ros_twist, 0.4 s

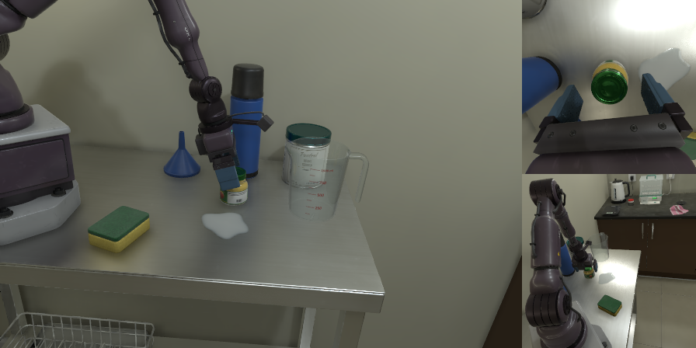R 211 368 926, 19 23 -96, 77 -64 0, 94. Camera 804 -130 1292, -64 64 -43, 68 73 7

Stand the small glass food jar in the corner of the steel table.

twist: {linear: {x: 0.007, y: 0.010, z: -0.041}, angular: {x: 0.04, y: -0.06, z: 0.00}}
gripper: {position: 0.094}
